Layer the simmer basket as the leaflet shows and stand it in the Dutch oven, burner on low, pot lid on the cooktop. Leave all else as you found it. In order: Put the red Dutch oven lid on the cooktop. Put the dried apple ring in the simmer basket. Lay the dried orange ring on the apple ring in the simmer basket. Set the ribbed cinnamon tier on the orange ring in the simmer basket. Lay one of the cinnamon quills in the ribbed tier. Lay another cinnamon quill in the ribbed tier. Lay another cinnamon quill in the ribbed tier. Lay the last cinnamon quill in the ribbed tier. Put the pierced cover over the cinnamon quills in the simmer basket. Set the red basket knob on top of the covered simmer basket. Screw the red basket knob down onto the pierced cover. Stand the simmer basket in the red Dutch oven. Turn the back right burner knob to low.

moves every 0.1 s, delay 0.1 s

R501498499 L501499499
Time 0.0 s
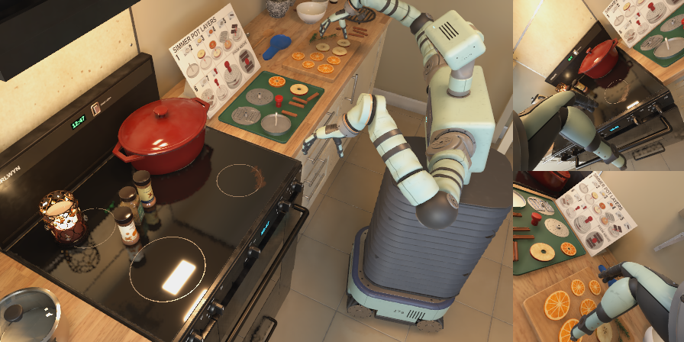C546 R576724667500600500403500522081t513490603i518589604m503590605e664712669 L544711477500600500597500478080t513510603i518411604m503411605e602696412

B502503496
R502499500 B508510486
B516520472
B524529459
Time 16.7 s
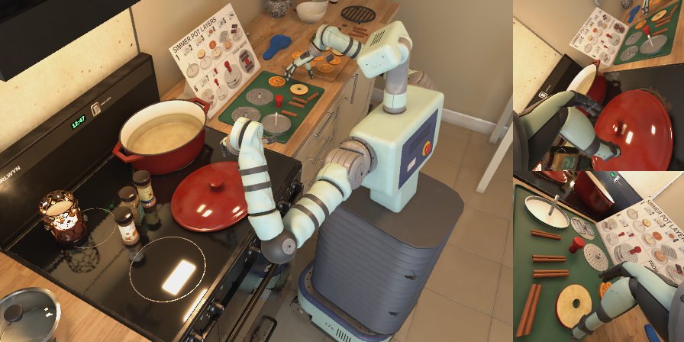C546 R541753632500600500401500488081t513490603i518589604m503590605e629740633 L480721477500600500554500416062t513498604i520423606m505424605e511728409

hold
R502498500 L502498500
R503497500
hold
hold
R501499499
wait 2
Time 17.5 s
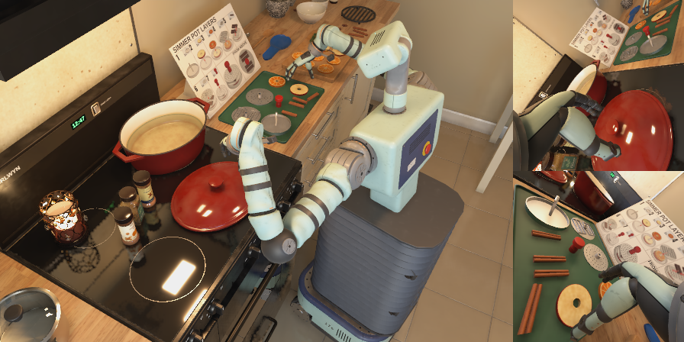C546 R541753632500600500401500488081t513490603i518589604m503590605e630740633 L480720477500600500554500416062t513498604i520423606m505424605e511728409

Ri501500500
Rm501500500
Ri502500500m502500500
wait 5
R501505500500499500500t500501500i500499500m500499500
R501513500
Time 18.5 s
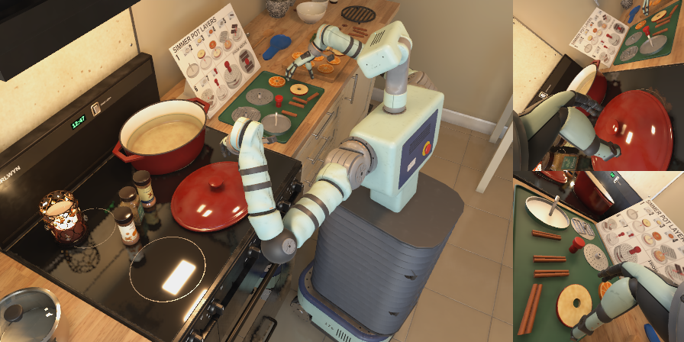C546 R541754632500600500401500488081t513490603i520588604m505589605e630741632 L480720477500600500554500416062t513498604i520423606m505424605e511728409

R501522500499500500500
R501527500t500506501i500495501m500497500e501520492
R501522500500500500500t500509501i500492501m500495500e500518493
R502515500m500495500
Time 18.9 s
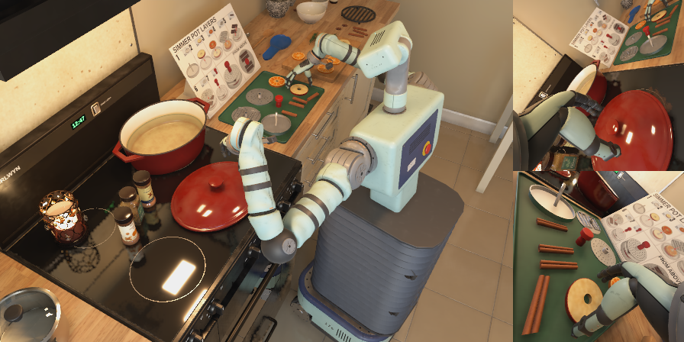C546 R541764632500600500401500487077t513495604i520583605m505586605e631748630 L480720477500600500554500416062t513498604i520423606m505424605e511728409

R501507500t500506500i500495500m500495500 L502498499
Rt499500500i500501500m500494500
hold
Rm500494500 L501499501
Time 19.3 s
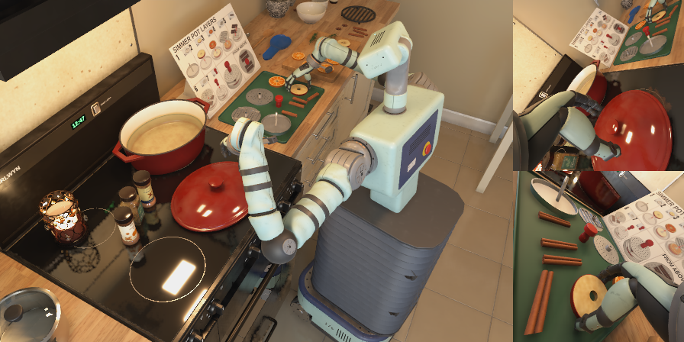C546 R541766632499600500401499487073t512498604i520582605m505584604e631749629 L480720477500600500554500416062t513498604i520423606m505424605e511728409

Ri500499500m500494501
Rt500501500m500493501
R503499500
R503492500
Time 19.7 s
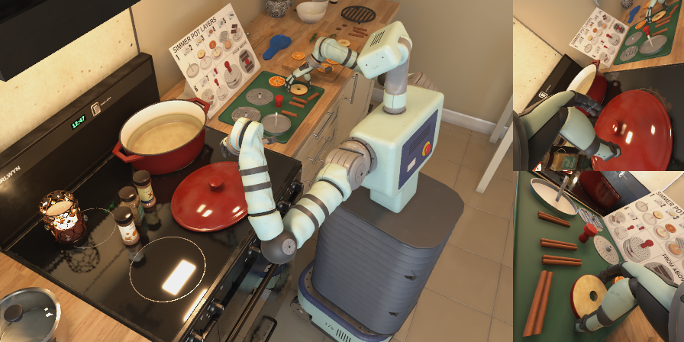C546 R541766632499600500401499487072t512497604i520582605m505582605e631749629 L480721477500600500554500416062t513498604i520423606m505424605e511728409

R502482500t500502500i500499500m500499500
R499467495500499500500t501508501i500497501m501500500
R496457488500497500500t501513501i500495501m500498500
R490462474500495500500t500514501i500494501m500494500
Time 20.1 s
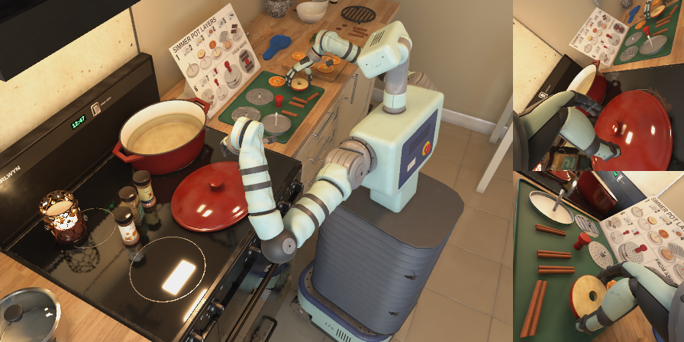C546 R540753630500600500401500485070t513499604i520581605m506582605e628741632 L480720477500600500554500416062t513498604i520423606m505424605e511728409

R484474462500493500500t500512501e473487501
R481487456500491500500i499493501m500493500e470497496
R480495453499490500500e469501493
R480498452499490500500e468502492
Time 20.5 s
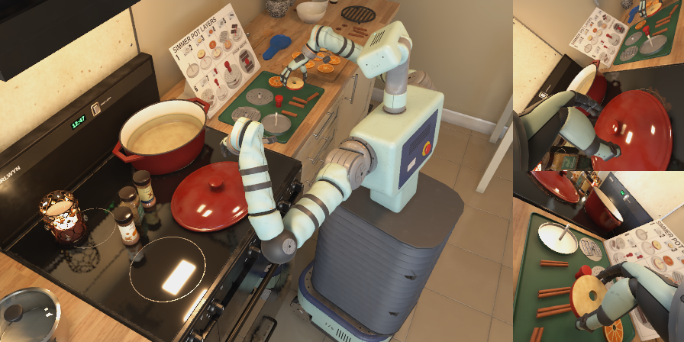C546 R531747611501600500404501473069t512499604i520580606m505581605e616737631 L480720477500600500554500416062t513498604i520423606m505424605e511728409

R480498452500490500500e467502490
R480498453500490501500
R480498453499490501500
R481499453499490500500
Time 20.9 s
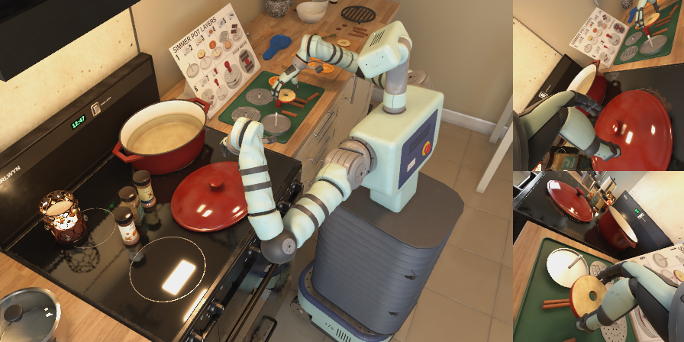C546 R522747590501600500409501459069t512499604i520580606m505581605e601737626 L480721477500600500554500416062t513498604i520423606m505424605e511728409

R482499456500490500500
R486499466500493501500e475503484
R492499478499496501500e484505488
R498498490
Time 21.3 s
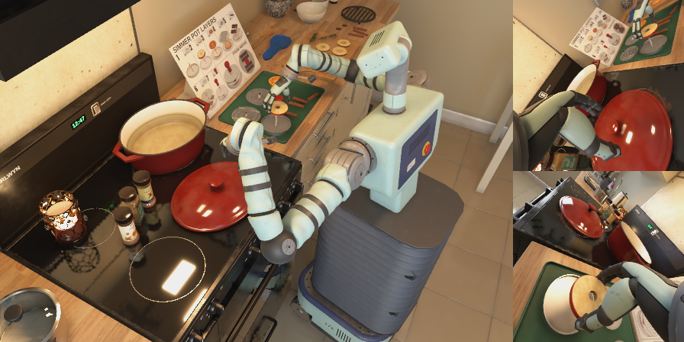C546 R515747574501600500414501449069t512499604i520580606m505581605e590737620 L480721477500600500554500416062t513498604i520423606m505424605e511728409

R501498498
hold
hold
hold
hold
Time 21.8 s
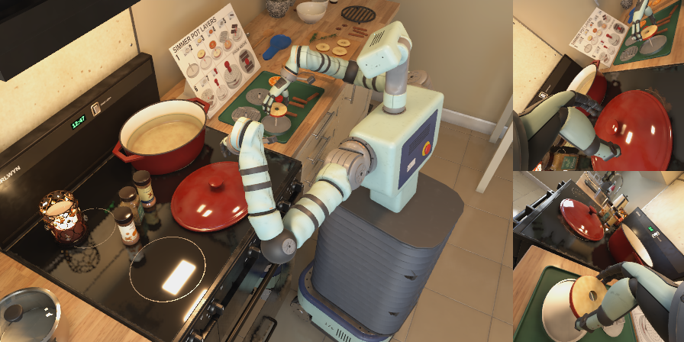C546 R515747574500600500414500449069t512499604i520580606m505581605e590737619 L480721477500600500554500416062t513498604i520423606m505424605e511728409

hold
hold
R501503500
R501508500
R501513500
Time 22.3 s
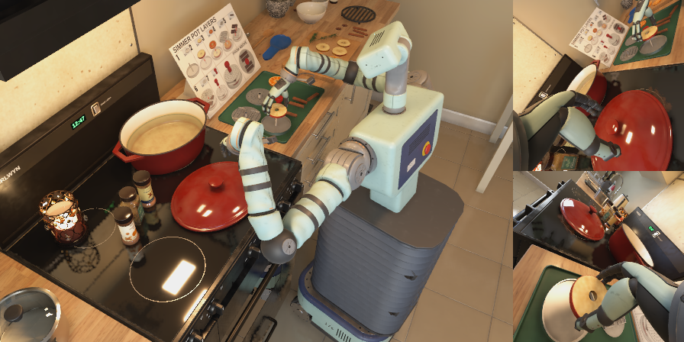C546 R515749574501600499414500449069t512499604i520580606m505581605e590739619 L480721477500600500554500416062t513498604i520423606m505424605e511728409

R501518500
R501524501
R502528500
R502524500
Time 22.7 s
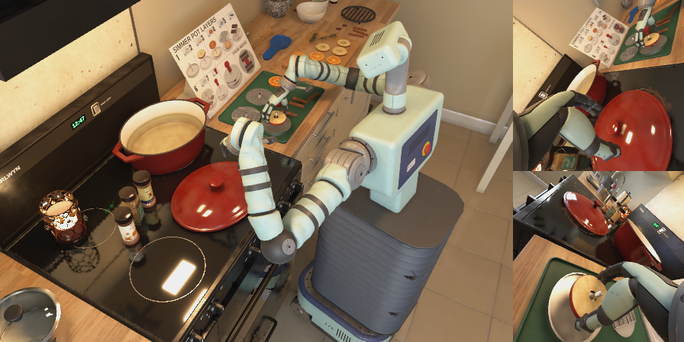C546 R515760574501600499414500449069t512499604i520580606m505581605e593746618 L480721477500600500554500416062t513498604i520423606m505424605e511728409

R501516500t500509501i500496500m500496500e504515493
R501508500t500503500i500499500m500498500
Rt500499500i500501500m500501500
Rt500499500i500501500
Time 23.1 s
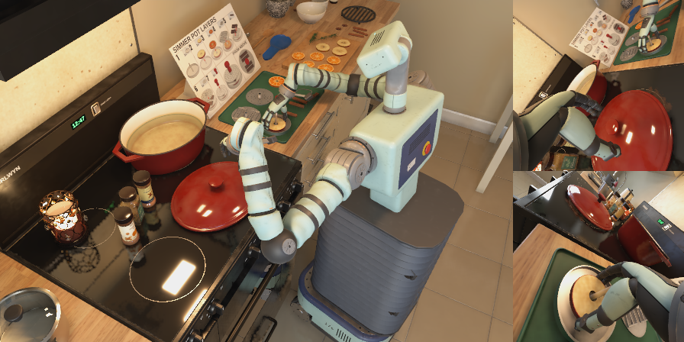C546 R515764574500600499414500449071t512498604i520581605m505581605e594750616 L480720477500600500554500416062t513498604i520423606m505424605e511728409

R501499500500499500500t500498500i500502500m500502500
Rt500498500i500503500m500503500
Rt500495500i500505500m500506500
Ri500503500m500506500
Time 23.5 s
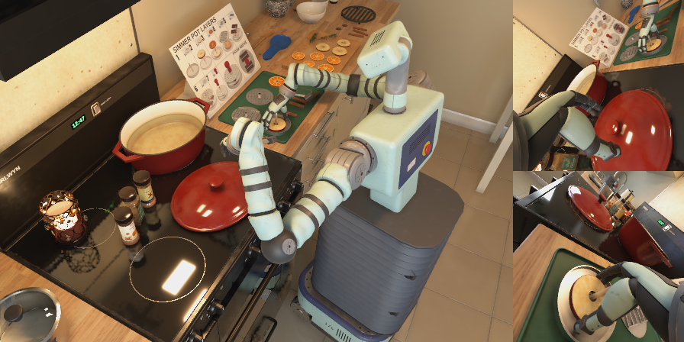C546 R515764574500600499415500448078t512494604i520585605m505584605e594750616 L480721477500600500554500416062t513498604i520423606m505424605e511728409

Rm500506500
R502499500
Rt501500500
Rm501504500
hold
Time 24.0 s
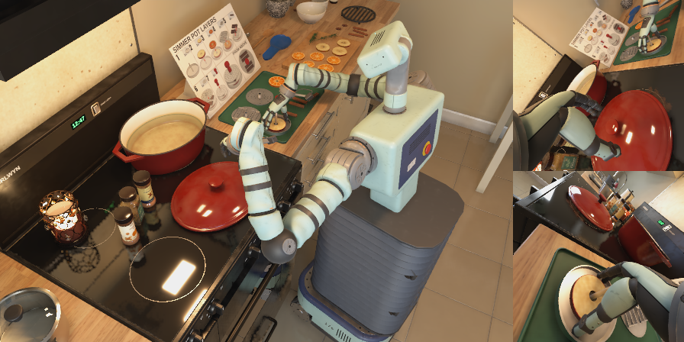C546 R515764574500600499415500448081t513492604i520586605m505587605e594750616 L480720477500600500554500416062t513498604i520423606m505424605e511728409

hold
R501490500
R501480504500502500500i500501500
R502472517500507500500m500501500
R503470531500513500500m500498500
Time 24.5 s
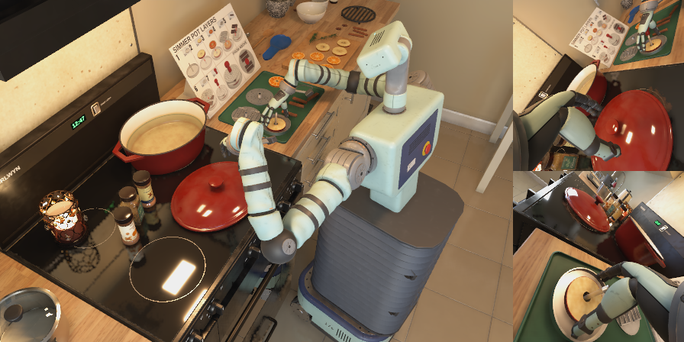C546 R515757577500600499412500452081t513492604i520586605m506590605e594745619 L480721477500600500554500416062t513498604i520423606m505424605e511728409

R504480544500518500500m499497500
R504492552501521500500
R504497554501522500500e517498510
R504498553500523500500
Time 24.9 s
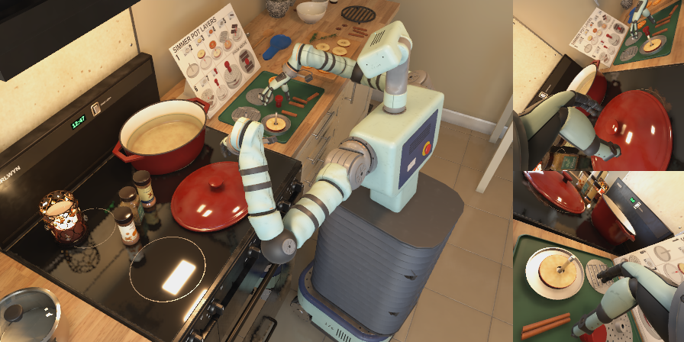C546 R516752599500600500402500480081t513492604i520586605m505587605e601740625 L480720477500600500554500416062t513498604i520423606m505424605e511728409

R504499553500523500500
R504499553501522500500
R504498554501522501500
R504498554501523501500
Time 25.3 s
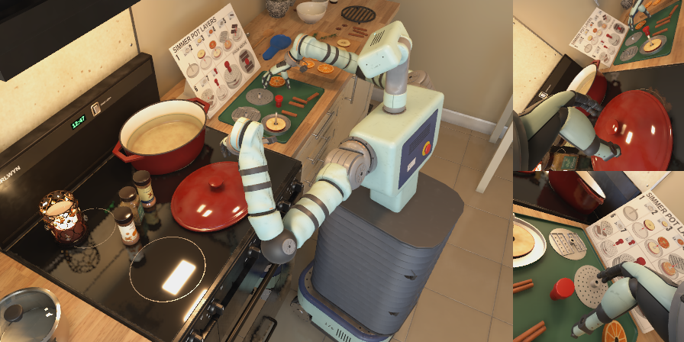C546 R517752622500600499401500515081t513492604i520586605m505587605e607738629 L480721477500600500554500416062t513498604i520423606m505424605e511728409

R504499553501522500500
R503499550501521500500
R503499538501517500500
R502499525501511500500
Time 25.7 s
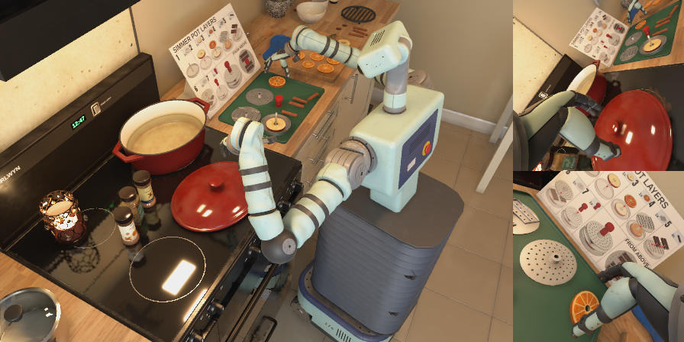C546 R518752643500600499410500544081t513492604i520586605m505587605e608735630 L480721477500600500554500416062t513498604i520423606m505424605e511728409

R502499512
hold
R501498500
hold
